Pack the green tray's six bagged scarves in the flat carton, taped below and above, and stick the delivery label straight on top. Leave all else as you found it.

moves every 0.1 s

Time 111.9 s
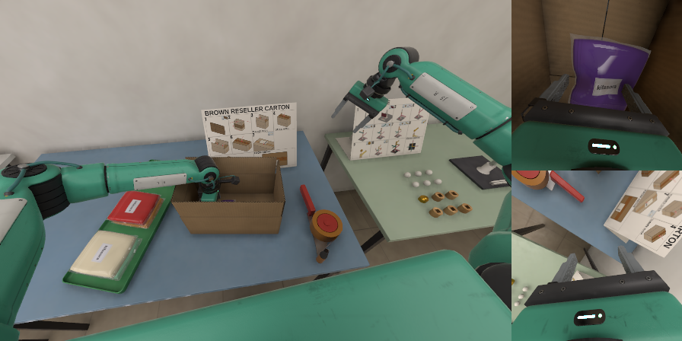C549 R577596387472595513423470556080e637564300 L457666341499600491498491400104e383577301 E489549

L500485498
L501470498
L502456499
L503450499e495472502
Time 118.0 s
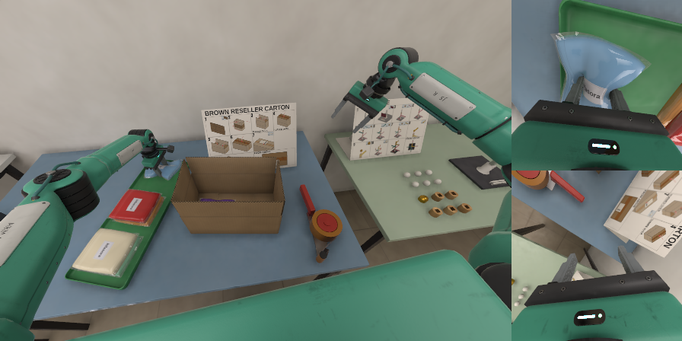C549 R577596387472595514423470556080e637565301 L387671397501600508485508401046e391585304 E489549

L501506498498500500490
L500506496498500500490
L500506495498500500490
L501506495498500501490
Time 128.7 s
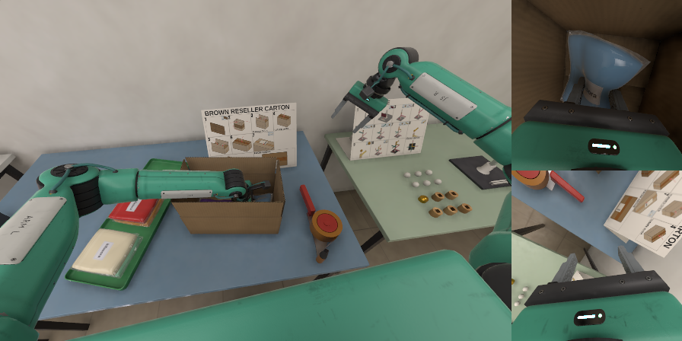C549 R577596387472595513423470556080e637564300 L495666343526595517498518402056e397584306 E489549

L500498497493500500500
L499497497493500500540
L499497497495500500540
L499498498498500500522
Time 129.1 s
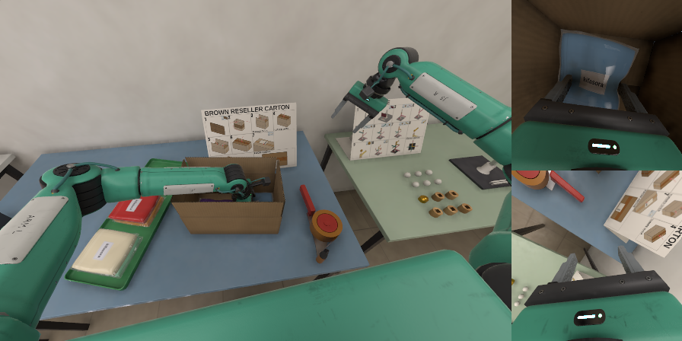C549 R577596387472595513423470556080e637564300 L495666342526596508498509400101e398583307 E489549

hold
L499497499
L499485499
L498470499
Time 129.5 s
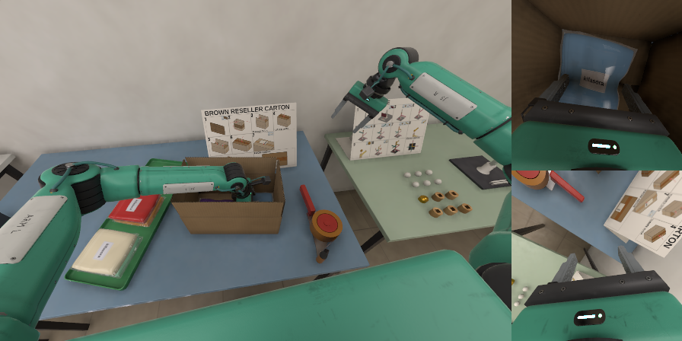C549 R577596387472595513423470556080e637564300 L495663342526596508498509400104e397582307 E489549

L496455499
L496445499
L496440499
L496444499e493468502
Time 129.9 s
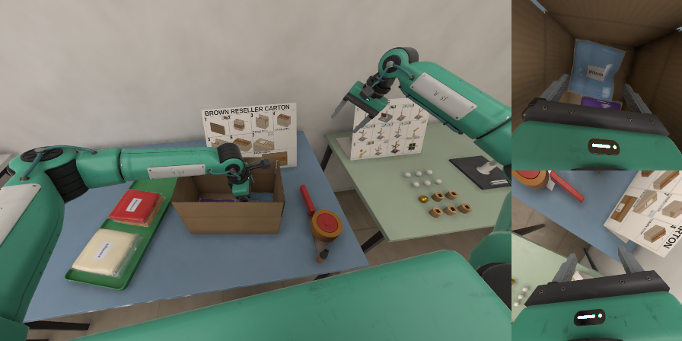C549 R577596387472595513423470556080e637564300 L493642342526596508498509400104e393570308 E489549

L498465499
L499488499
hold
hold
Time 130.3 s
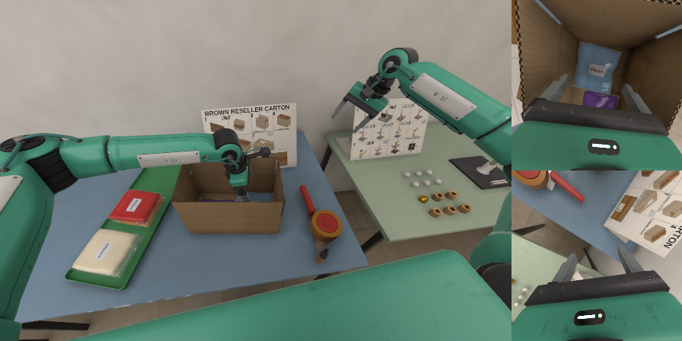C549 R577597387472595513423470556080e637564300 L493633343525596508498509400104e392565308 E489549

hold
hold
L499500498
hold
hold
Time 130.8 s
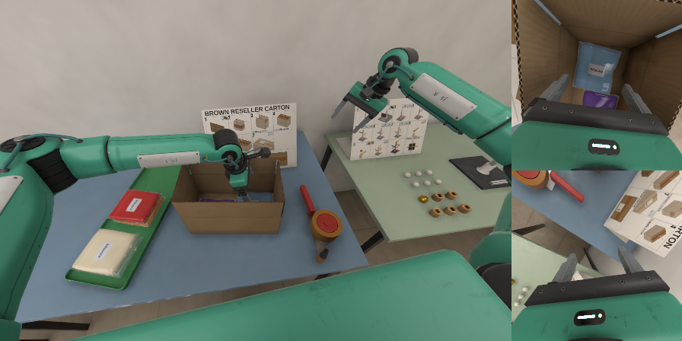C549 R577597387472595513423470556080e637564300 L493633342525596508498509400104e392565308 E489549

hold
L497474499
L496449499
L495439499
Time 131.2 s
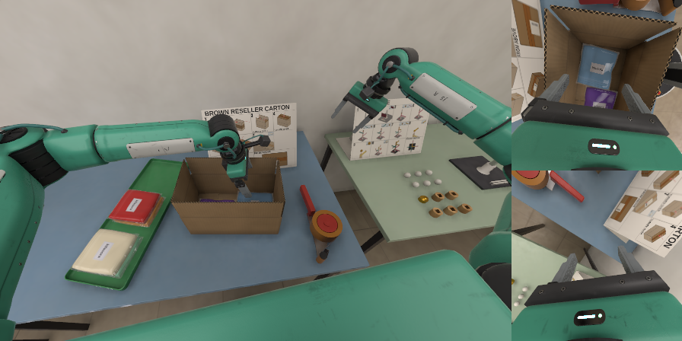C549 R577597387472595513423470556080e637564300 L492620343526596508498509400104e390560308 E489549

L493443497500501500506
L477455491503504501500
L459469485505507503500e466479479
Re498505502 L447480480507508505500e457483471
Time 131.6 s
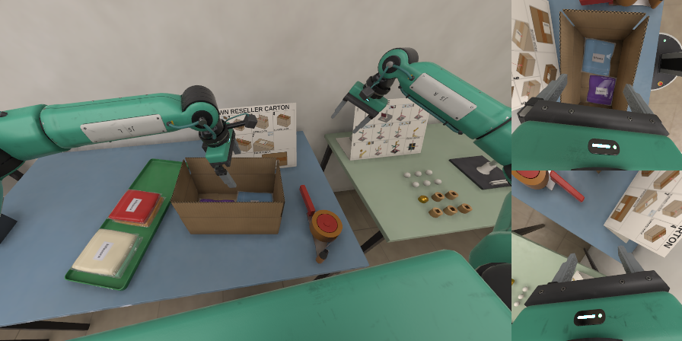C549 R577597387472595513423470556080e637564300 L480602339524596512491514401110e381549302 E489549

L443486478507508506500e455488466
L442490477507508505500e455494461
L442491478507507505500e457495457
L442491478507505505500
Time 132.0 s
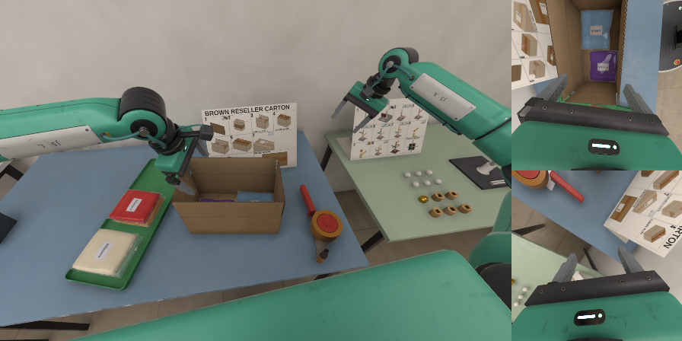C549 R577596387472595513423470556080e637565300 L455597330518596520479524405110e361544286 E489549

L442492478506503505500
L441495478505502505500
L442501477503501505500
L446515477499499504500e474509448
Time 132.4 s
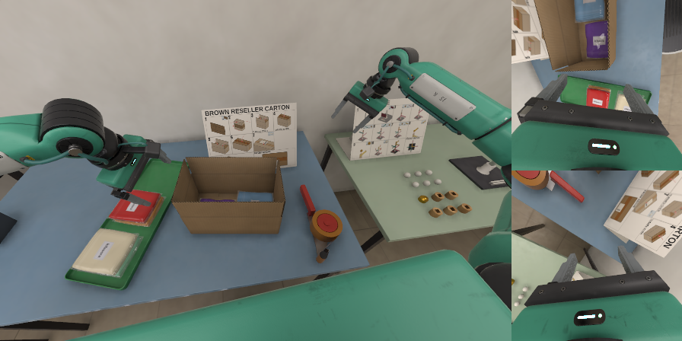C549 R577596387472595513423470556080e638565301 L431597321512596526475529407110e345546262 E489549

L449527478495498504500e480512454
L452535479492498504500e485513460
L454538479491498504500
L455538479490497503500
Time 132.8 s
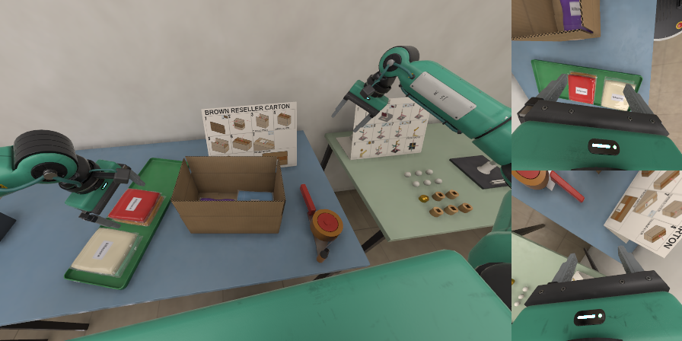C549 R577595387472595513423470556080e637565301 L410611312507599515477516404110e338550243 E489549

L455538478490497503500
L455538478491497503500
L455538479491497503500
L455538479490497503500e498504481
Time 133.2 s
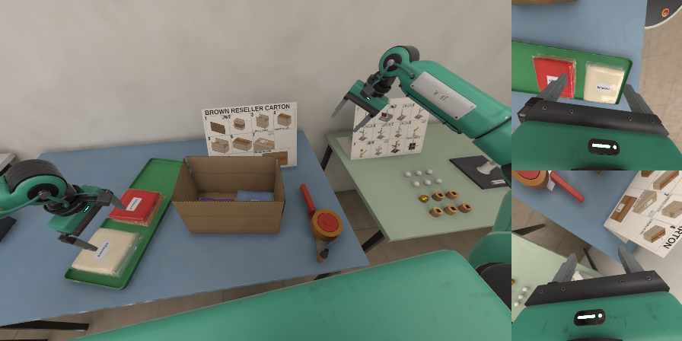C549 R577596387472595513423470556080e638565301 L390628304502600501481501402110e335556230 E489549

L455537479490497503500
L456537479490498503500
L459535480491498503500
L474521487495499503500
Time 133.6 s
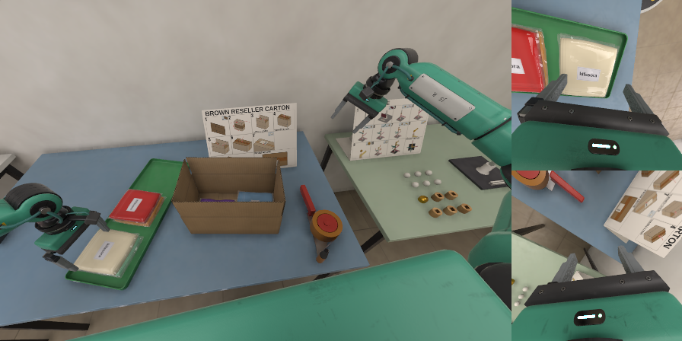C549 R577597387473595513423470556080e638565301 L372645295499599487484487402110e335559223 E489549

hold
L500499499500500501500
hold
hold
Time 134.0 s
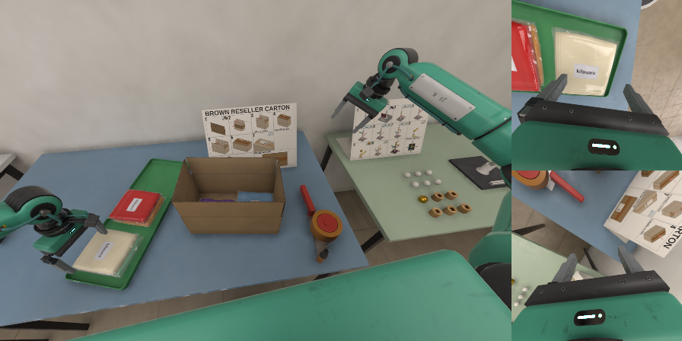C549 R577597387473595513423470556080e638565301 L371645295497599486484486402110e335559223 E489549

hold
L501499500
hold
L501499500
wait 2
